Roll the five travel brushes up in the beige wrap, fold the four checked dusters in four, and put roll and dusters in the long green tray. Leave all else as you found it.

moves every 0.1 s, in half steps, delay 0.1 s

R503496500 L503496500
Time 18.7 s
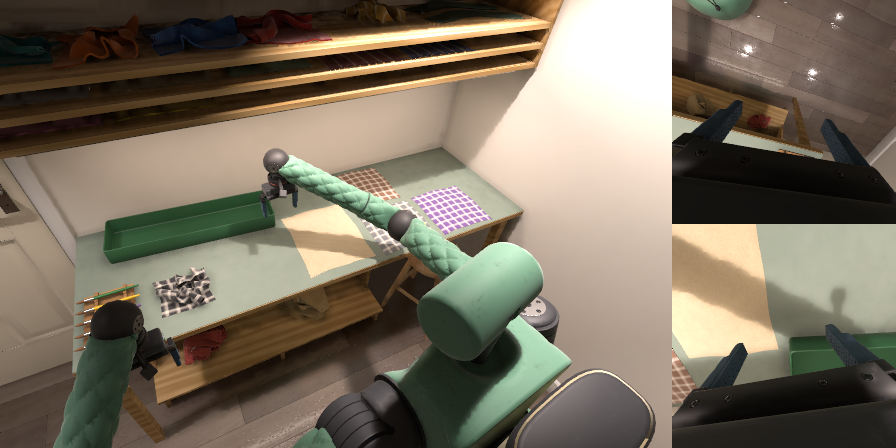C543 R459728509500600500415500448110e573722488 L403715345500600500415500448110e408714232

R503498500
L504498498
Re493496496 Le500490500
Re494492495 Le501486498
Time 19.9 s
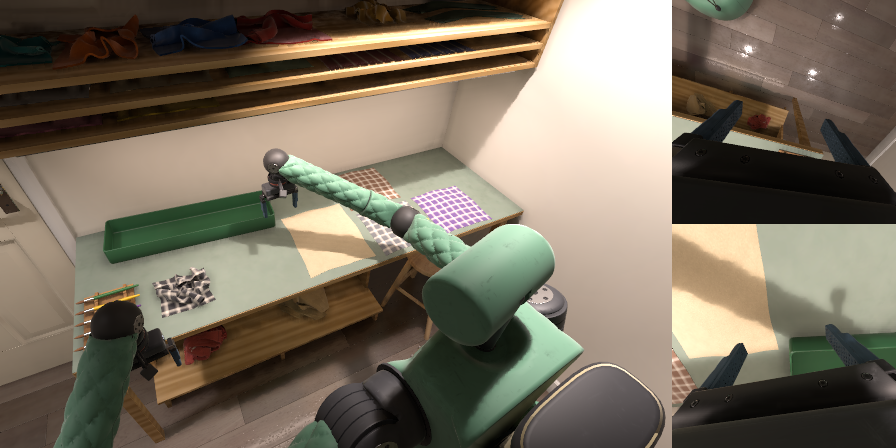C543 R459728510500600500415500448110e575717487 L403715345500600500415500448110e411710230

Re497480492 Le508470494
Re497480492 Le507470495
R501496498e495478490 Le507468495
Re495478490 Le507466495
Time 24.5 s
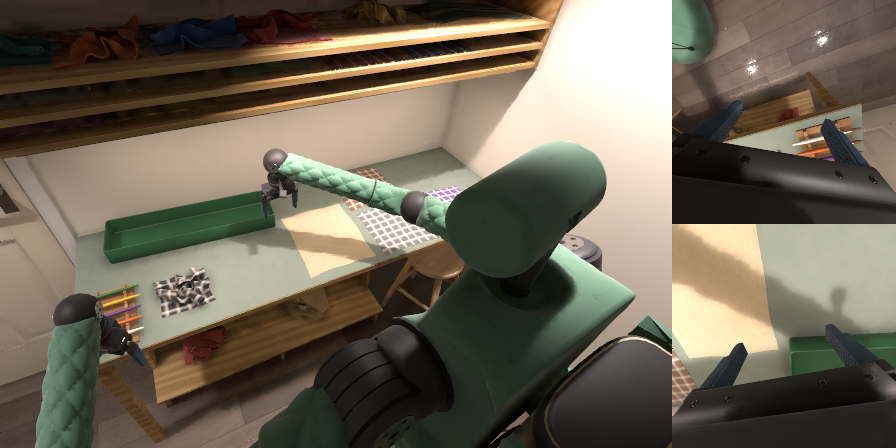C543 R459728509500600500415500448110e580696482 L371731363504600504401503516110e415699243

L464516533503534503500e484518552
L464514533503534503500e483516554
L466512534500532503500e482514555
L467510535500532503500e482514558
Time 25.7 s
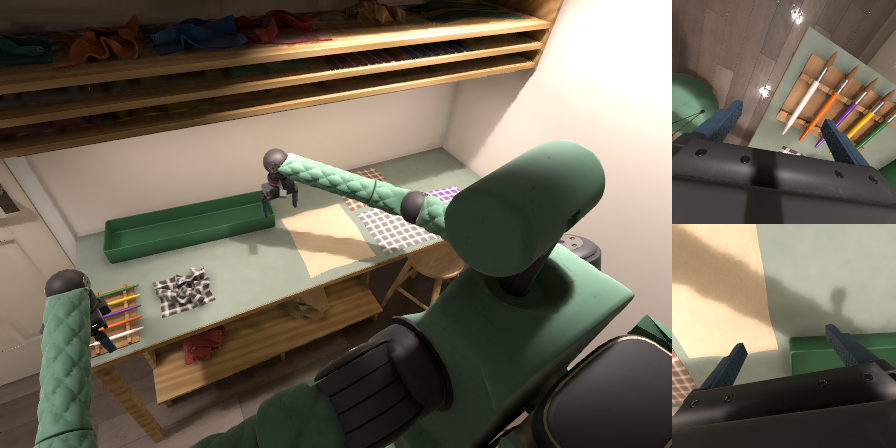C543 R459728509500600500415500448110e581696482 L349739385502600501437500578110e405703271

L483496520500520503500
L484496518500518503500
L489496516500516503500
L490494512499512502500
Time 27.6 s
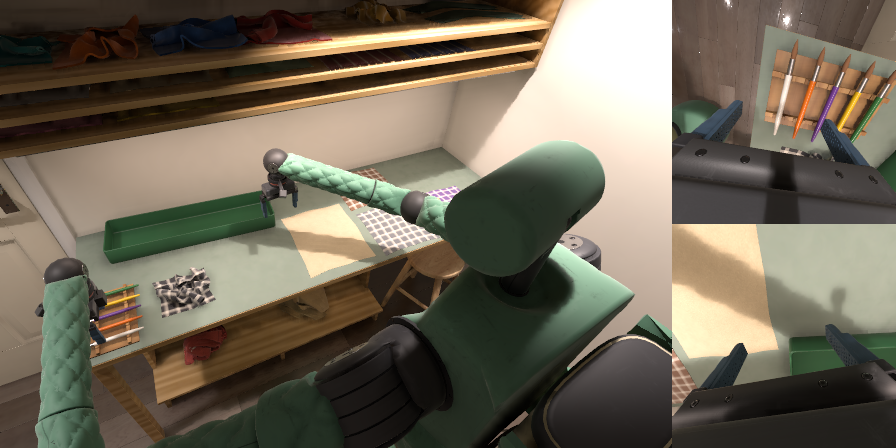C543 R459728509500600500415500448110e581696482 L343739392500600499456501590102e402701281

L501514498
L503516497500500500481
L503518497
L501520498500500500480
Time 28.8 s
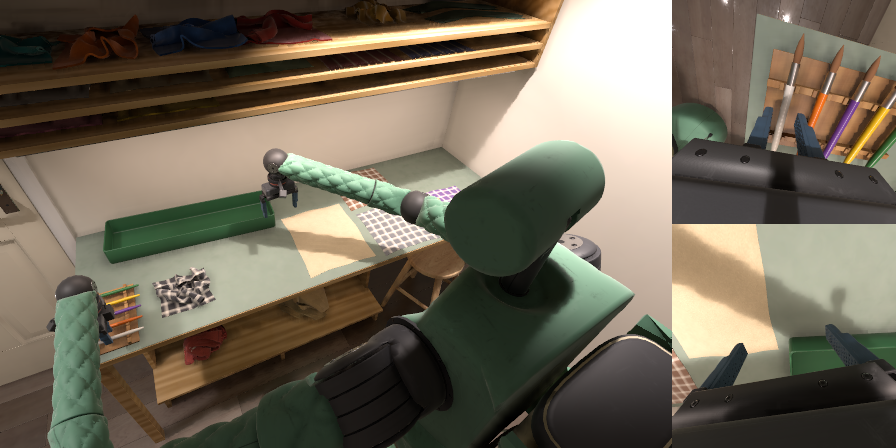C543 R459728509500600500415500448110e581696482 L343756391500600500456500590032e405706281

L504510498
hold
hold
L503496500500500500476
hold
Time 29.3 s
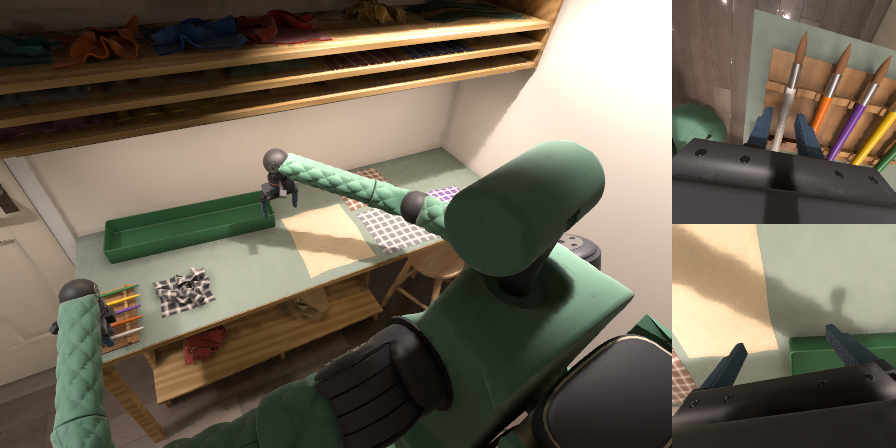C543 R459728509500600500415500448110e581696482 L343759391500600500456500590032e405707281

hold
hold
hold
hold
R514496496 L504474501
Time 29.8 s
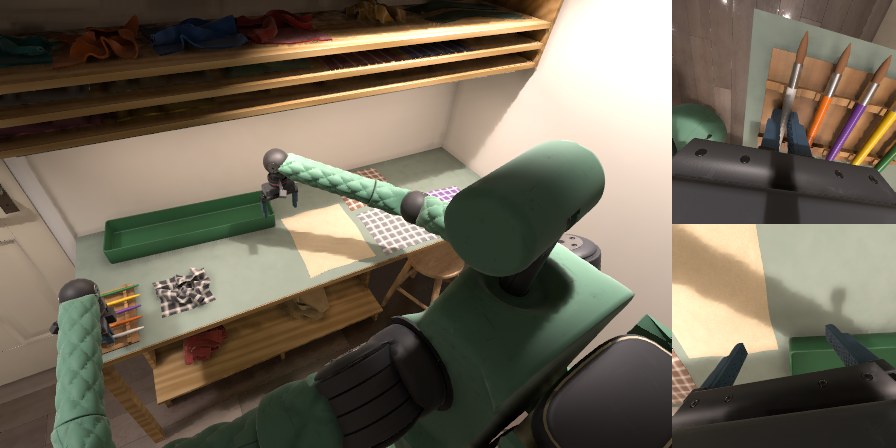C543 R459728509500600500415500448110e581696482 L343759392500600500456500590011e405707281

R523496491 L507454504
R532496490 L512444505
R535494490500498500500 L516446509
R545496491500486500500 L525452516
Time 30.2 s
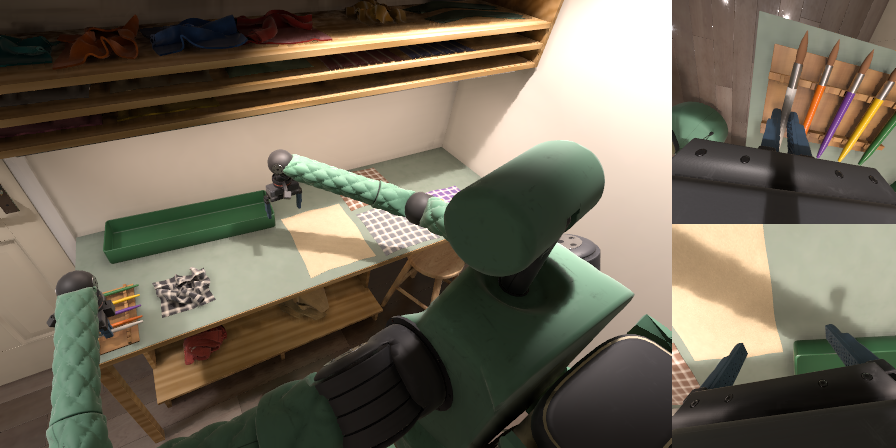C543 R463728508500600500415500448110e585698482 L344750393500600500456500590011e404705281

R555498492500472500500 L539458528
R566500493499466502500 L557464541
R574500497499466502500 L572468551
R579502500500466500500e567490518 L582474557
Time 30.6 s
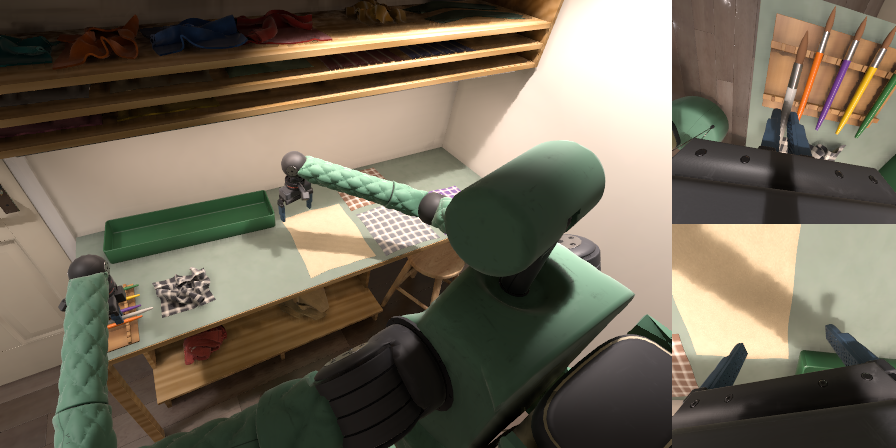C543 R476728506500600500427500431110e597699485 L354742400500600500456500590011e403705284

R581502498498468499500e573466528 L587478559e501510548
R575500498498470499500e567470523 L582488555e495498543
R572500499500472500500e559488511 L578494551
R574504497500476500500 L582496552e500508550
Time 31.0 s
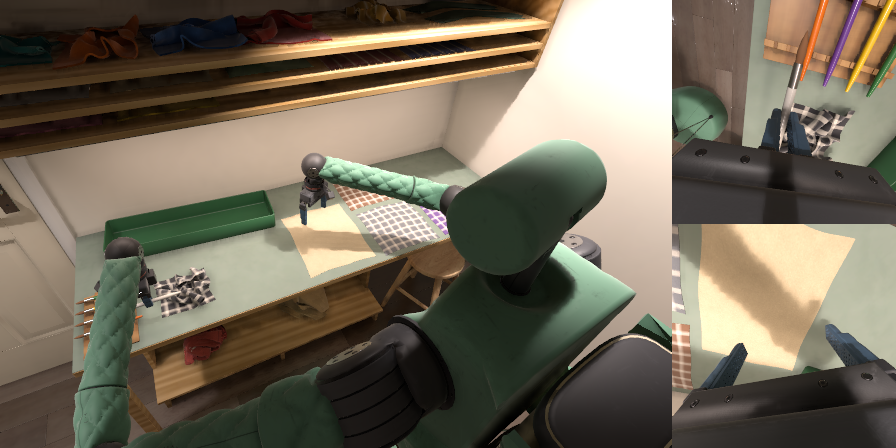C543 R492729506500600500446500416110e615695490 L372739412500600500456500590011e403706291

R575504498498478499500 L584496553e497500550
R575502501498478499500 L585496554e504510556
R575502501500478500500 L589498556e505510559
R575504501499478502500 L588498554e500502558
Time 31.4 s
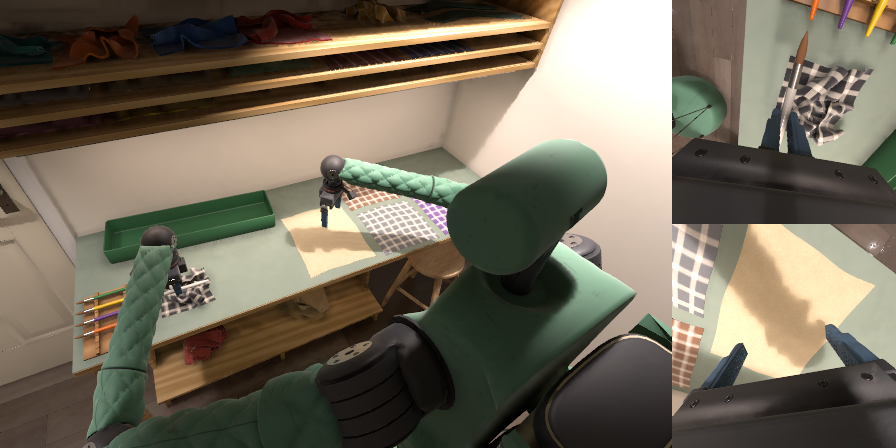C543 R509730506500600500462500408110e631694490 L391739424500600500456500590011e403707300

R578504501498478499500 L589498556e505508565
R578504501498478499500 L592498555e502500568
R578504501500478500500 L594500557e507504572
R577506503500478500500 L592500555e514512575
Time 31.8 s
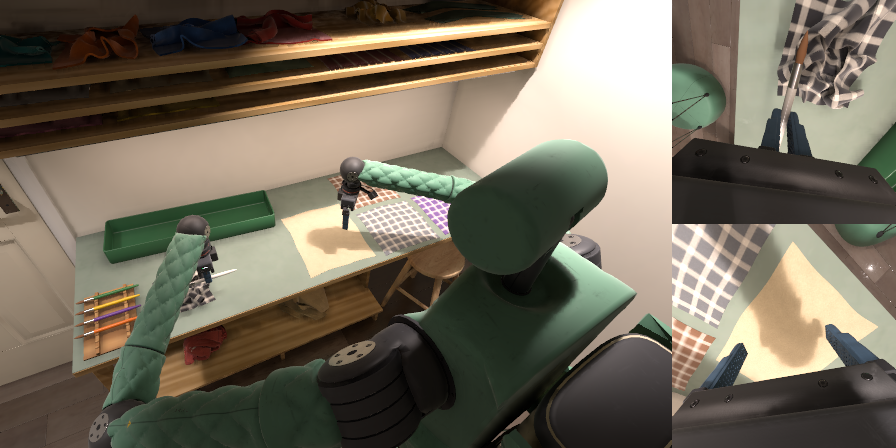C543 R525732506500600500478500402110e648692489 L410739437500600500456500590011e403707311

R577506500500478500500 L595500558e512502579
R572506502500478500500 L591498557e512498579
R572504502500476500500 L594500557e522510582
R568504500500476500500 L595502555e519500582
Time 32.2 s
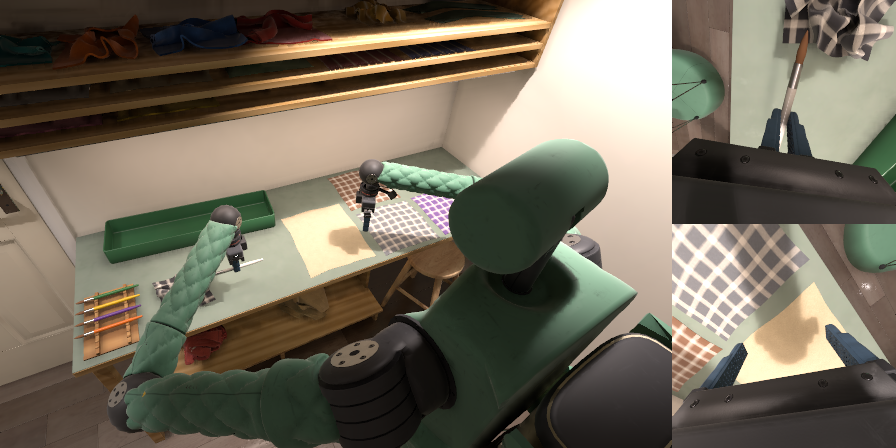C543 R540733507500600500493500400110e664688486 L428740448500600500456500590011e405707325

R565504501500478500500 L594500554e519496582
R562506501498478499500 L591502554e532510583
R557504498498478499500 L589504553
R551502499500478500500 L586502550e532500580
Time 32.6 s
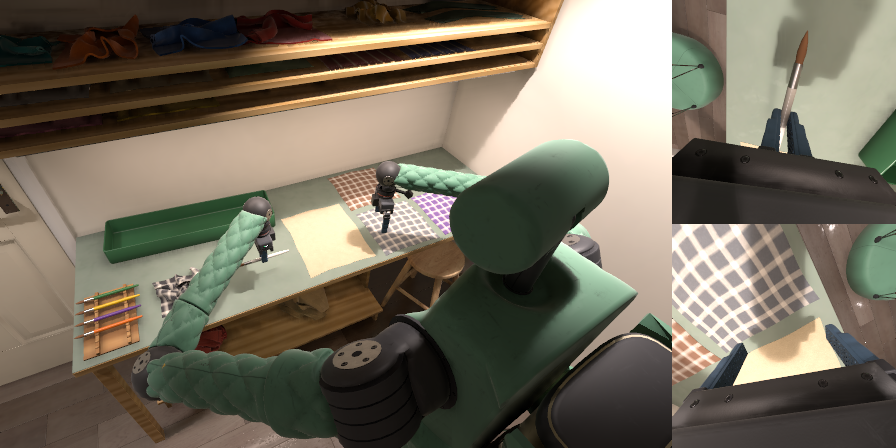C543 R556735507500600500513500401110e678684482 L452741462500600500456500590011e410708342

R549504498500478500500 L586502547e525484579
R542502497500478500500 L580502548e533494575
R538502496500478500500 L582504546
R532502496500478500500 L580504545
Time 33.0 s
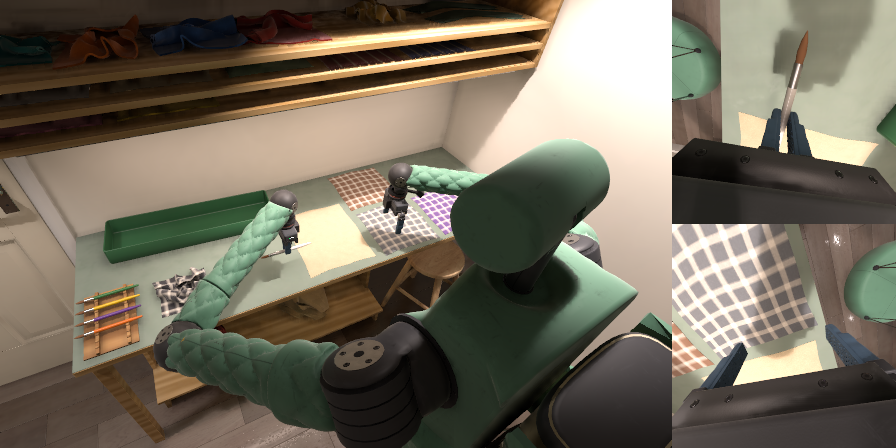C543 R566737507500600500530500405110e688680479 L471742473500600500456500590011e417707358

R527500497500480500500e513504490 L577504542
R520500496500484500500e507510492 L574506540
R515502492500488500500 L574510540
R511500493 L571518540
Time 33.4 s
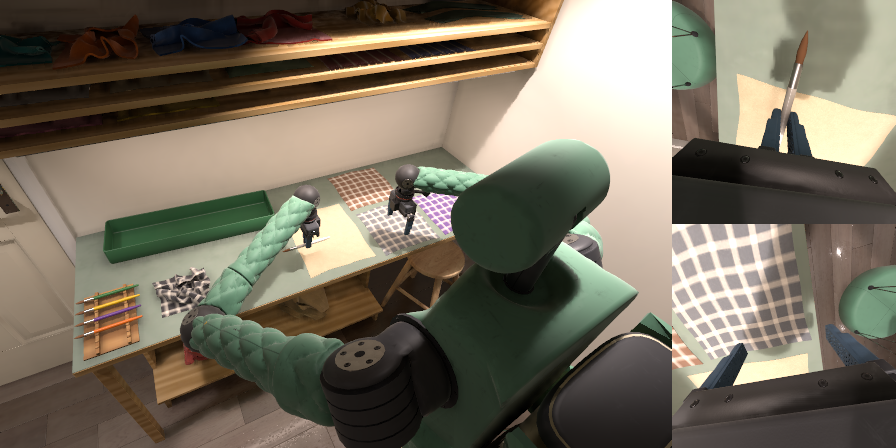C543 R572738507500600499543500410110e694679476 L488744483500600499456501590011e427710371

R510500495 L570528539
R507500495 L569534536
R507498495 L564534533
R505498494 L556532530
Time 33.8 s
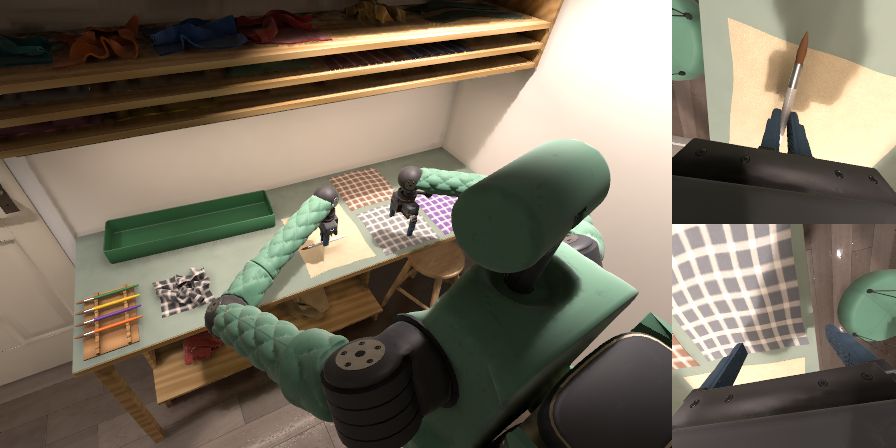C543 R574739506500600499544500410110e696679475 L503751491500600499456501590011e439713382

R505498494 L544524522
L525512511
hold
hold
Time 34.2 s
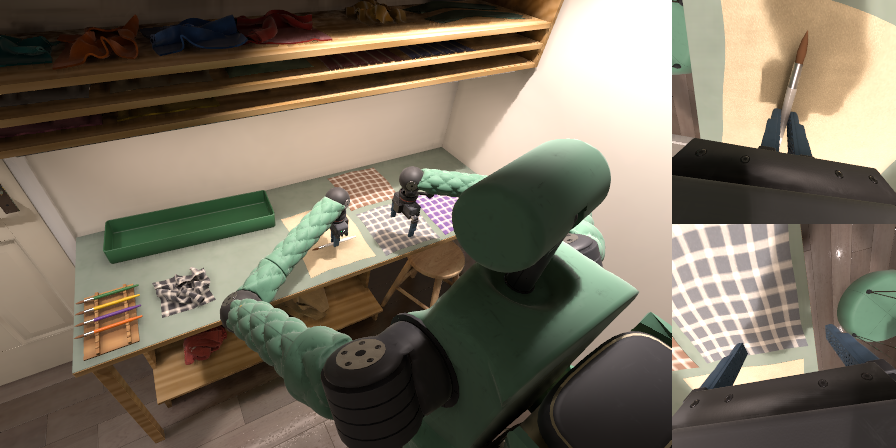C543 R575739506500600499544500410110e697678474 L511756496500600500456501590011e447716388

hold
hold
R500496497 L500498497
R501494496 L497498497
L497498497
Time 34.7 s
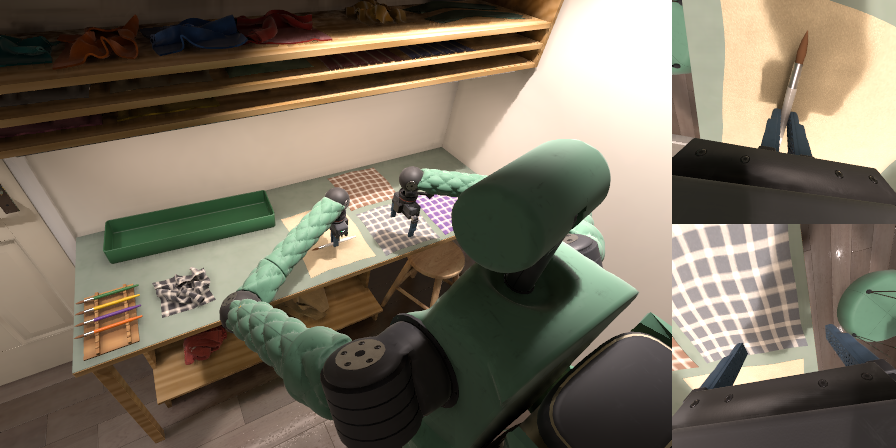C543 R575739505500600499544500410110e697678474 L511756496500600500456500590011e447716388

hold
hold
L500504497
L500510497
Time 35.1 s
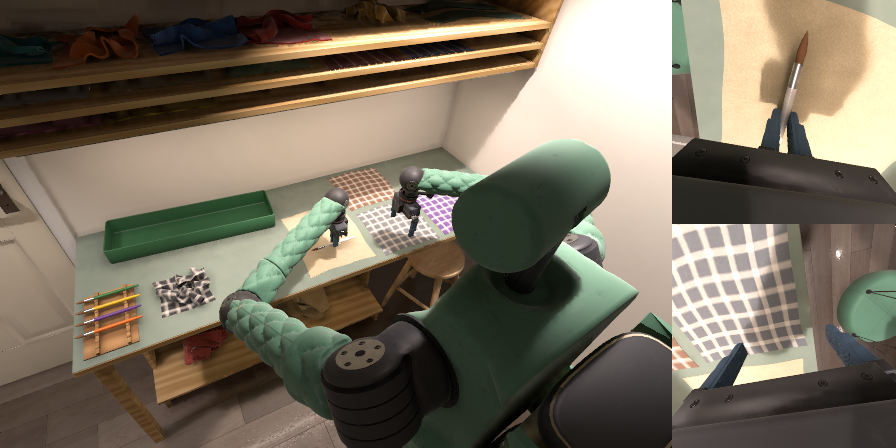C543 R575738505500600499544500410110e697678474 L511757496500600500456500590011e447716387

L500514497
L500516497
L498514499
L498510499
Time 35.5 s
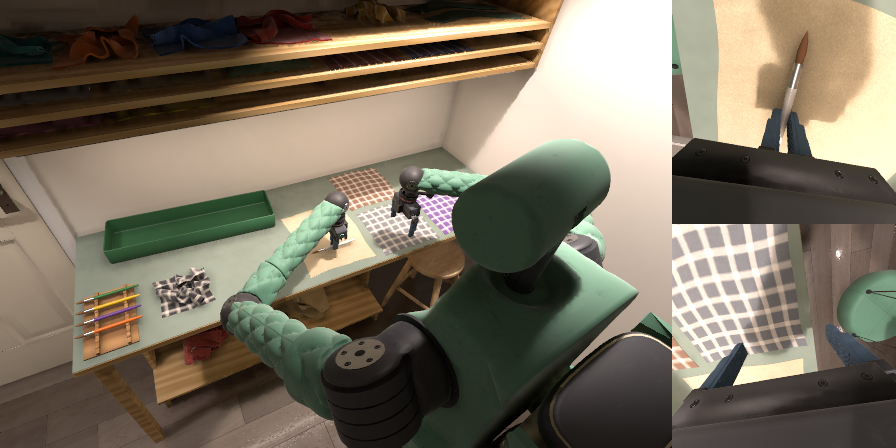C543 R575738505500600499544500410110e697678474 L511761495500600500456501590011e447717387

L500504497
hold
hold
L500496497502500501503
hold
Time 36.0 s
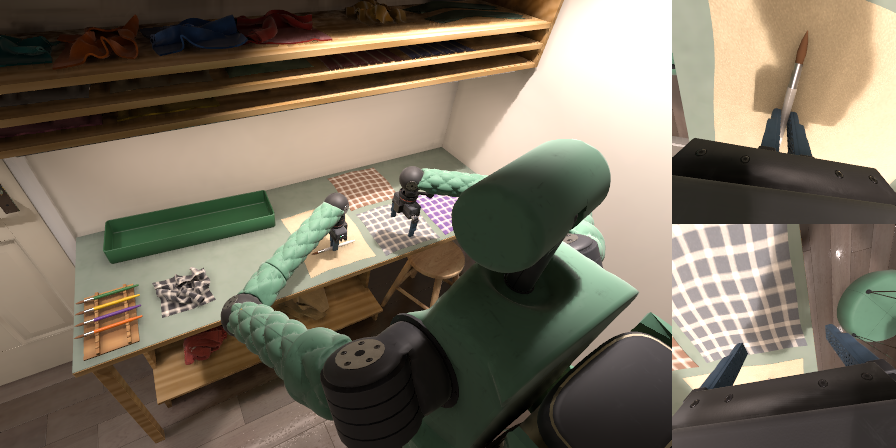C543 R575738505500600499544500410110e697678474 L511762496500600500456500590011e447718386

L500496497500500500511
hold
hold
hold
hold
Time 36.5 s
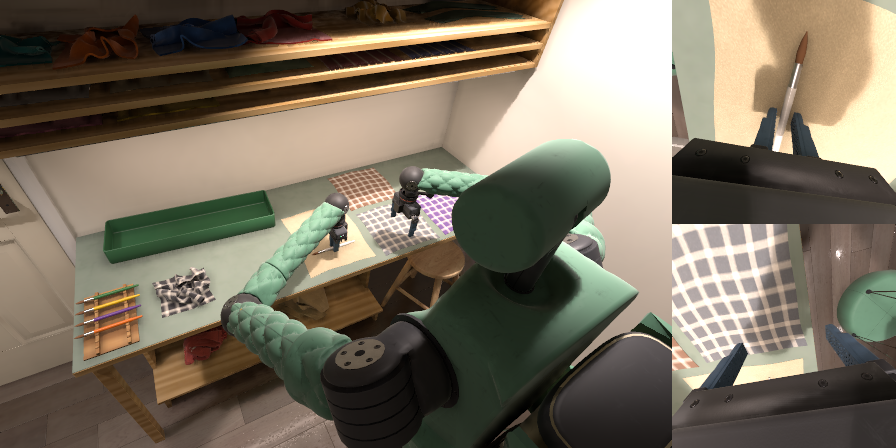C543 R575738505500600499544500410110e697678474 L511762495500600500456500590022e447717386

hold
L497480497
L495464496
L495454496
L492454493500500500503
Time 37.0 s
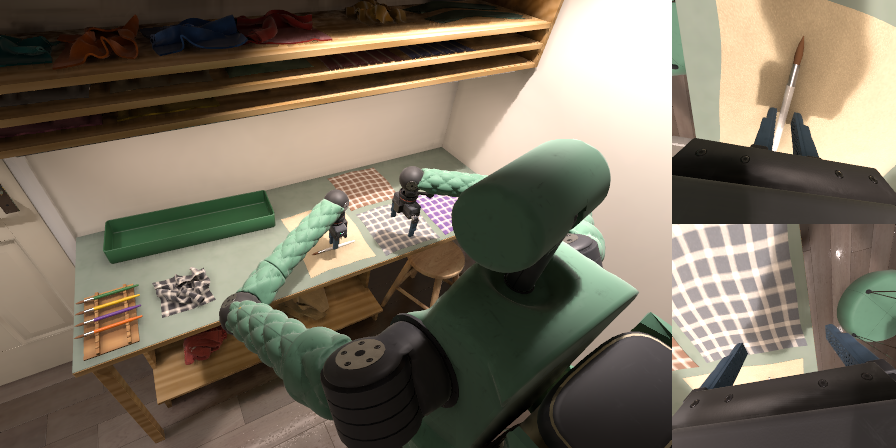C543 R575738505500600499544500410110e697678474 L510757495500600500456500590022e446716387

L476456485
L457464474500500500506
L433466461
L415468451
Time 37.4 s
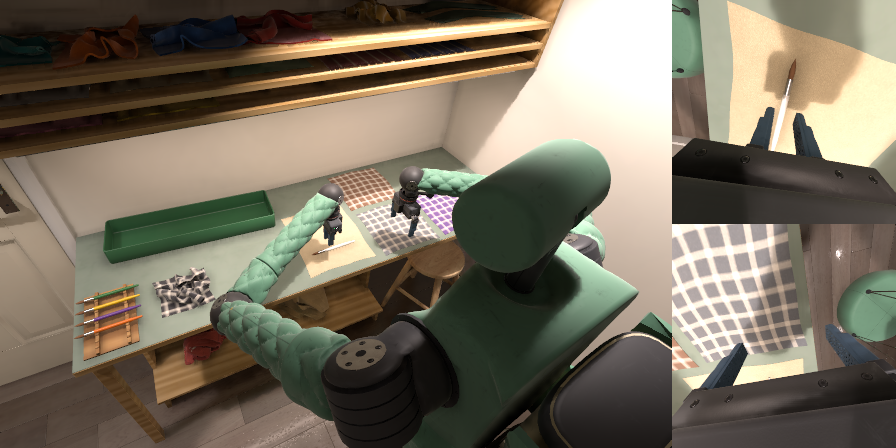C543 R575739505500600499544500410110e697678474 L503749491500600500456500590028e441713385

L408472448
L406476446498500499504
R500498497 L406482446
L406486446e447480439
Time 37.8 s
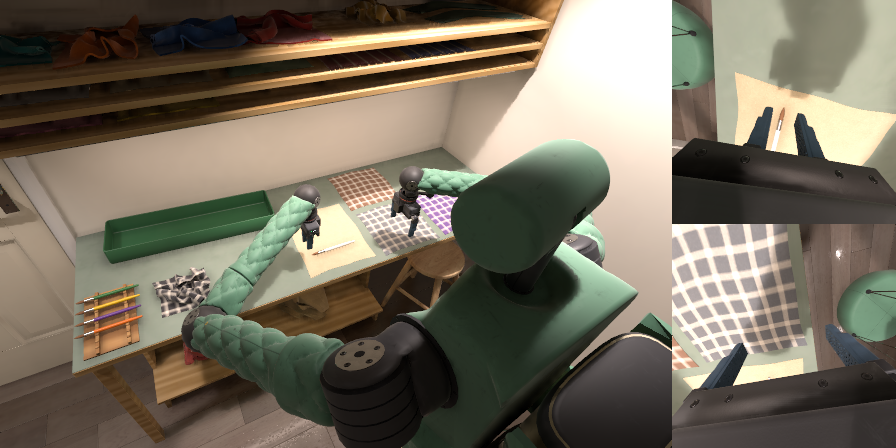C543 R575738505500600499544500410110e697678474 L483743481500600500456500590032e428711372

L412492449500500500500
L412494449
L412494449
L408492448
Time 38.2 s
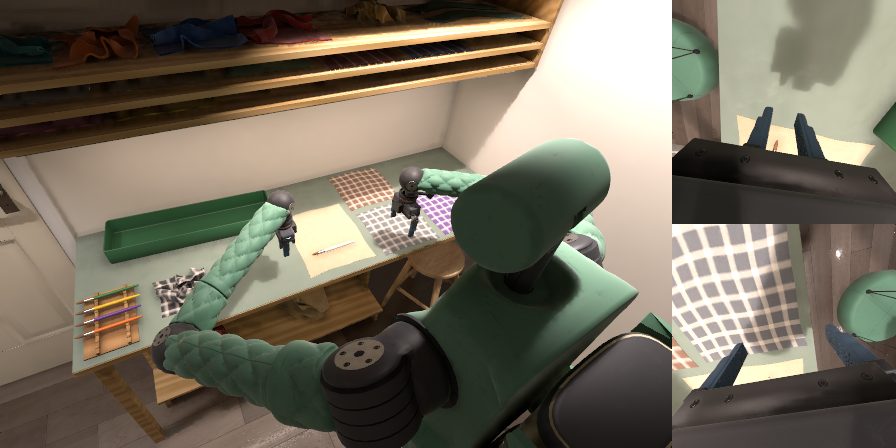C543 R575739505500600499544500410110e697678474 L463742470500600500456500590032e416707356

L411494447
L414494450
L410494449
L411496447
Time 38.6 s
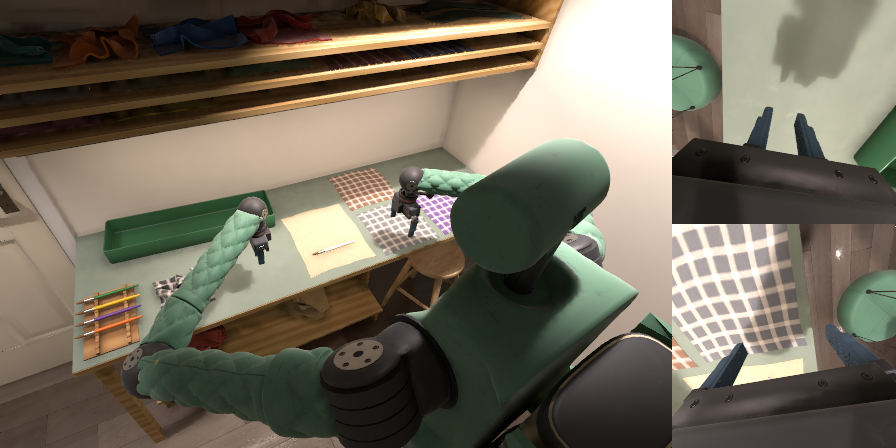C543 R575739505500600499544500410110e697678474 L443741459500600500456500590032e407703341

L411496447
L408494448
L410496449
L411496447
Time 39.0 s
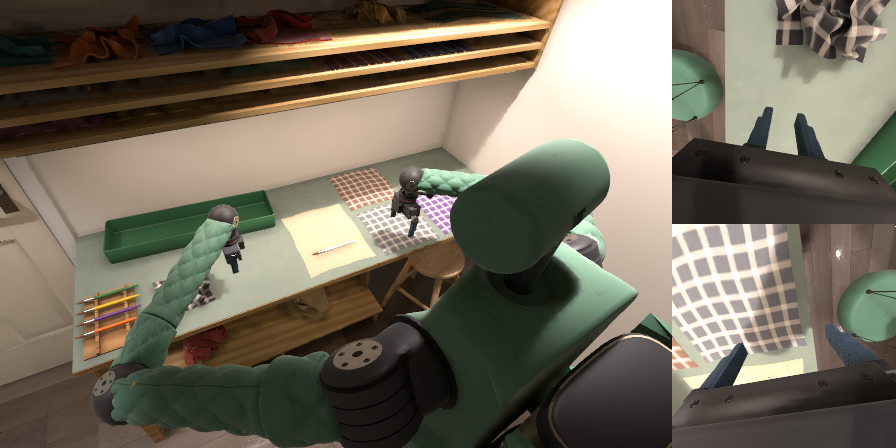C543 R575739505500600499544500410110e697678474 L423741448500600500456500590032e401698326

L409496446
L412496449
L411496447
L412496449
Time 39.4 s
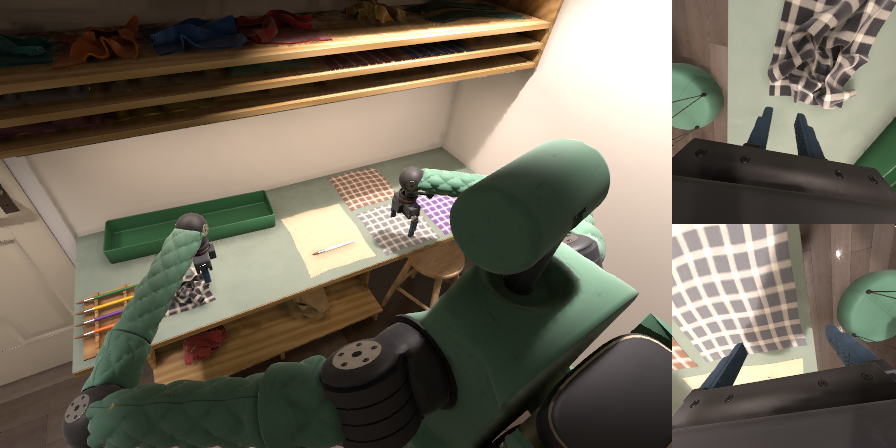C543 R575738505500600499544500410110e697678474 L403740437500600500456500590032e397693312

L412496449
L410496449e490476465
L410496449e490476468
L414496450e494482474
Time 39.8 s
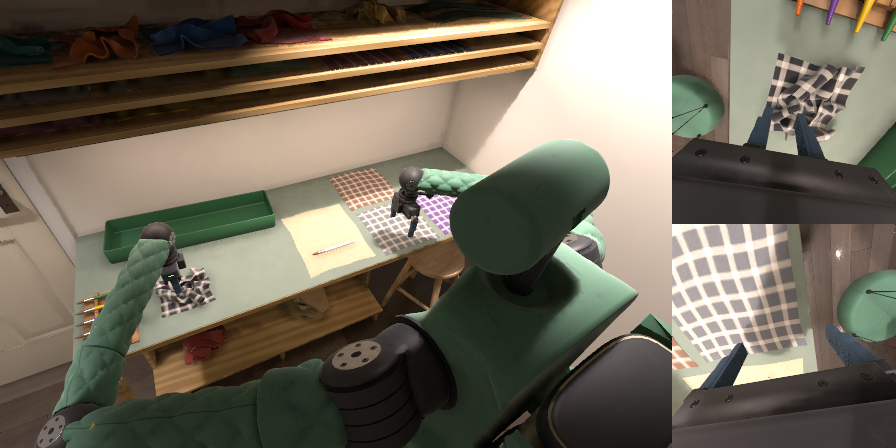C543 R574738505500600499544500410110e697678474 L383740426500600500456500590032e394687301

L414496450e497484476
L414498450
L411504447
L406510446
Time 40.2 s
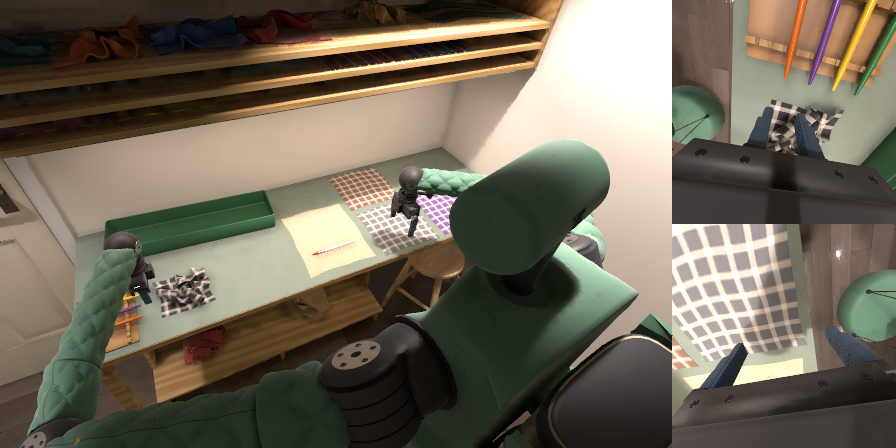C543 R574738505500600499544500410110e697678474 L364740416500600500456500590032e393682293

L410518449
L412524449
L427528456
L448530469
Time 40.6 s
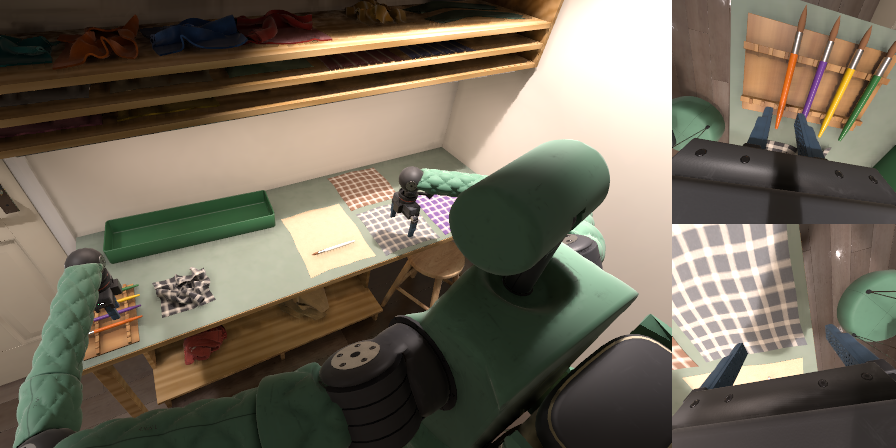C543 R574738505500600499544500410110e697678474 L346745406501600500456500590032e392680288

L472536484
L491540495
L500540497
R503498500 L501534498
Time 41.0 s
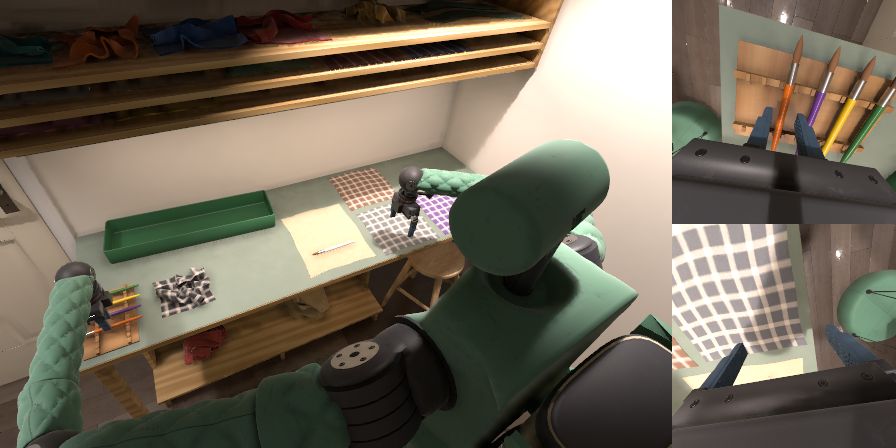C543 R574738505500600499544500410110e697678474 L338755402500600500456500590032e393683288

L501518498
hold
hold
hold
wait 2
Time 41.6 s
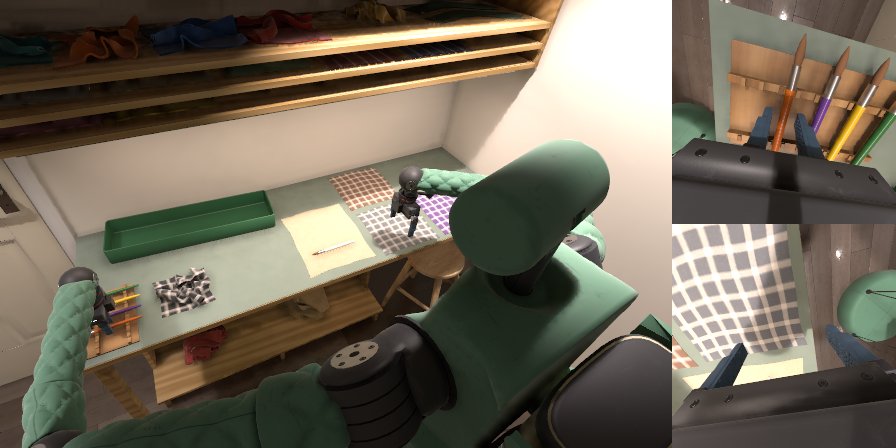C543 R574738505500600499544500410110e697678474 L337759401500600500456500590032e394684289

L503496500
L504496501
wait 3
L503494500500500500476
hold
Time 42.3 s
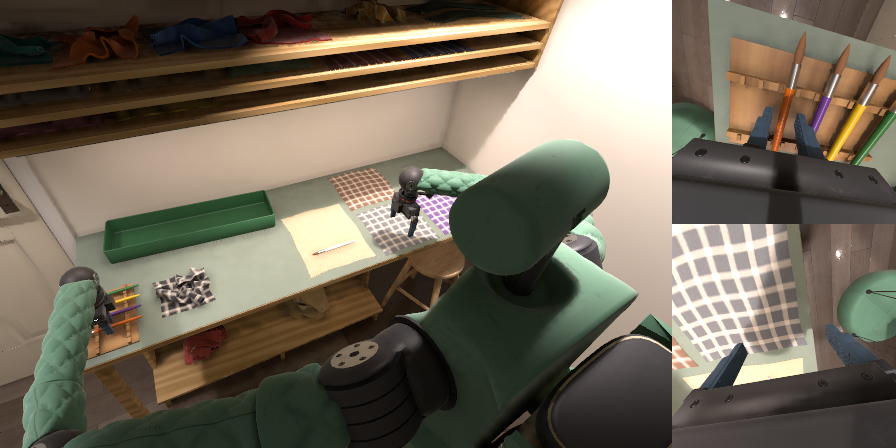C543 R574738505500600499544500410110e697678474 L338759402500600500456500590032e394685289

L501496498
hold
hold
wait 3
L506478500
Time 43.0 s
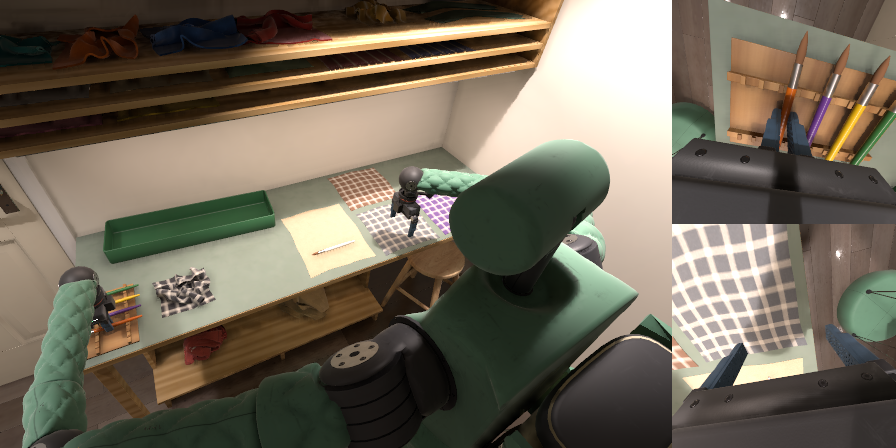C543 R574738505500600499544500410110e697678474 L338759402500600500456500590011e394685289

L509458502e495488509
L510446503
L515448505
L530454515
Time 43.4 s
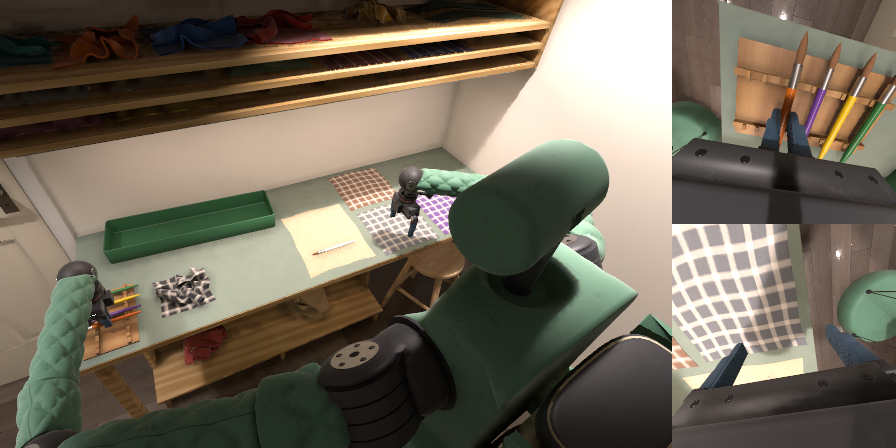C543 R574738505500600499544500410110e697678474 L339752402500600500456500590011e393681288

L548460528
L569466543
L585470552
L592474555
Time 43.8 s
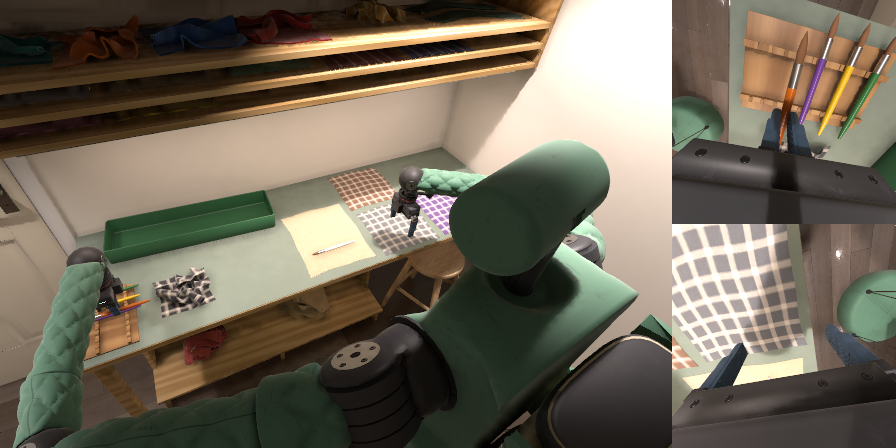C543 R574738505500600499544500410110e697678474 L346744407500600500456500590011e392680289

L591482554
L591490554e502520549
L586496553e504520551
L586496553
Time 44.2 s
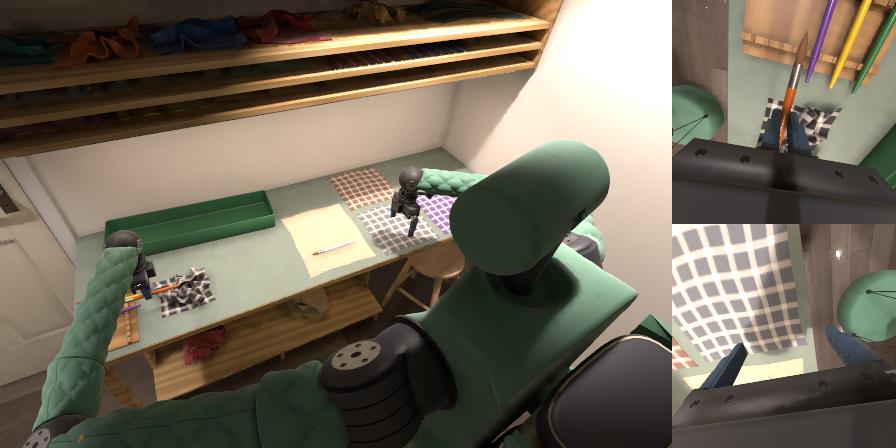C543 R574738505500600499544500410110e697678474 L369740420500600500456500590011e393683296

L588496554
L586498553
L586500553
L586500553
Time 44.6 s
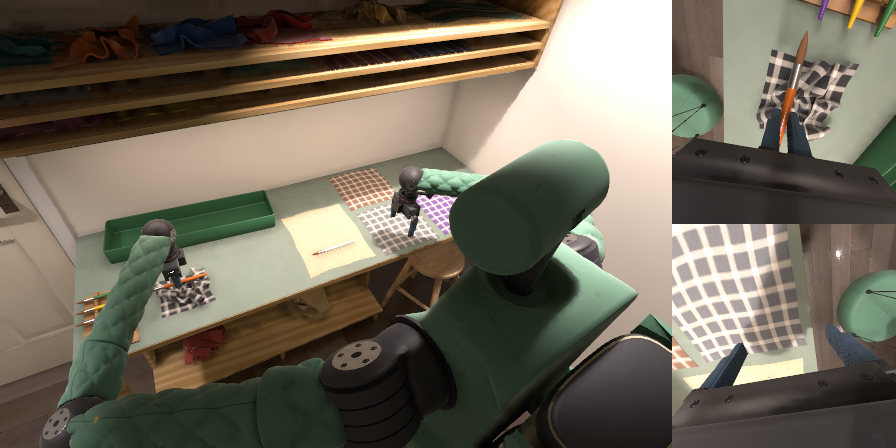C543 R574738505500600499544500410110e697678474 L388740432500600500456500590011e394688306

L588498554
L585498554
L588500557
L588500554
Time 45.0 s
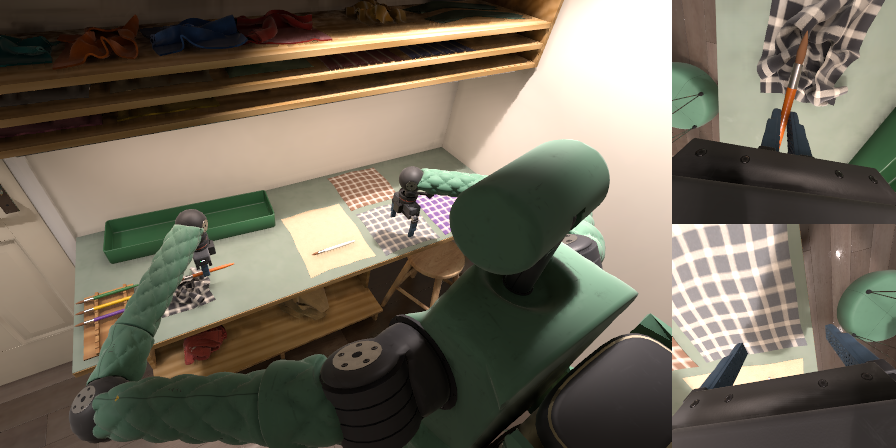C543 R575738505500600499544500410110e697678474 L407741445500600500456500590011e398694318

L586500553e523520575
L588500554
L586502553
L588502551
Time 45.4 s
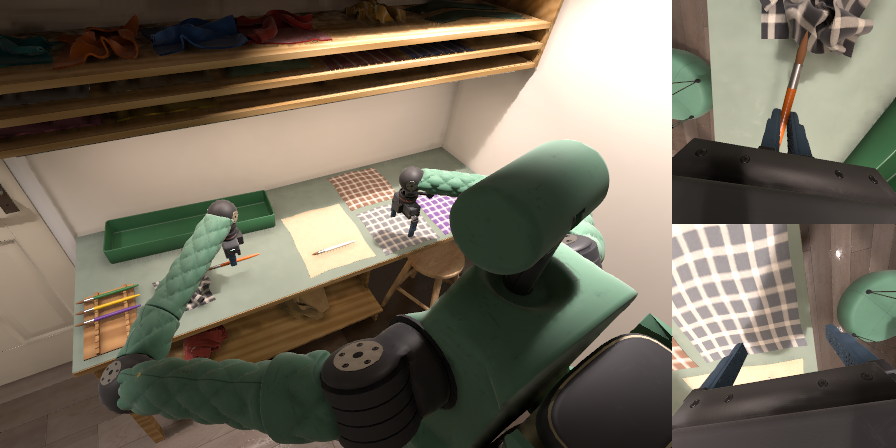C543 R575739505500600499544500410110e697678474 L426741457500600500456500590011e402699333

L583500550
L583502550
L585504549
L582502546
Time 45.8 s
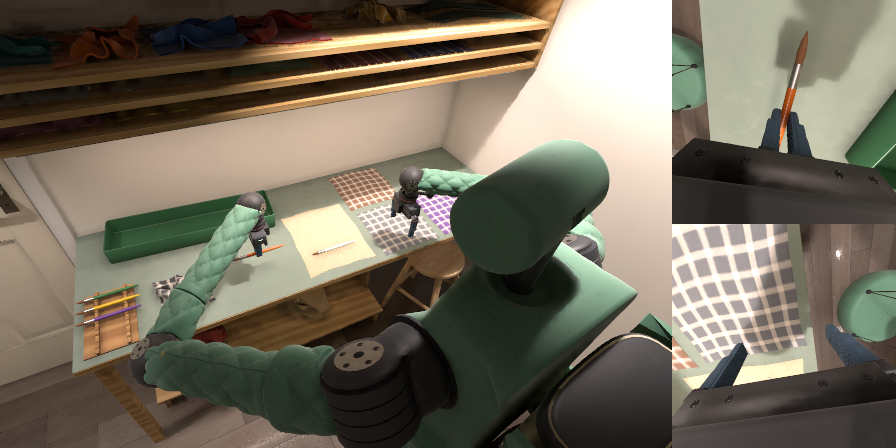C543 R575739505500600499544500410110e697678474 L446742469500600500456500590011e410703349

L586502547
L584504546
L581504543
L581504541
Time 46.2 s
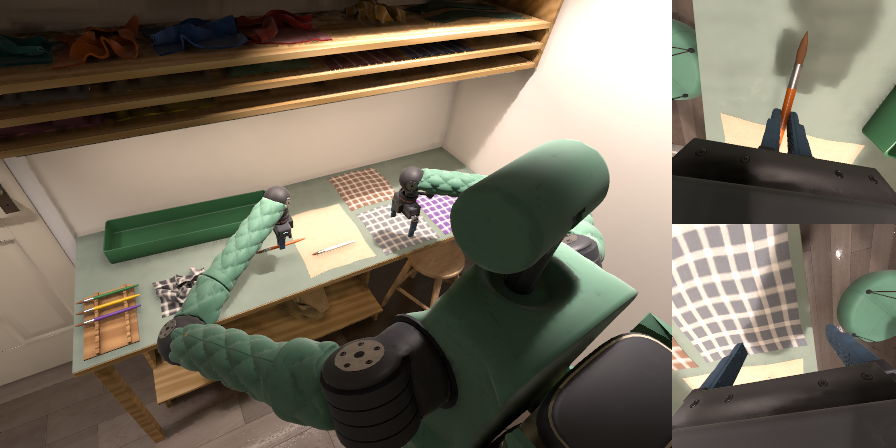C543 R575739505500600499544500410110e697678474 L464744480500600499456501590011e419707363

L581504541
L584508540
L587514540
L591522541
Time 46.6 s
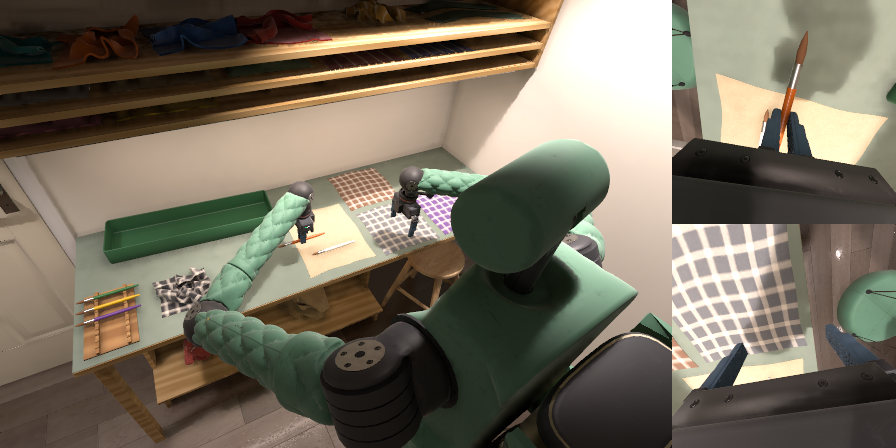C543 R575739505500600499544500410110e697678474 L483746489500600499456501590011e430709376

L587528543
L581534538e564508555
L565532529
L540528518
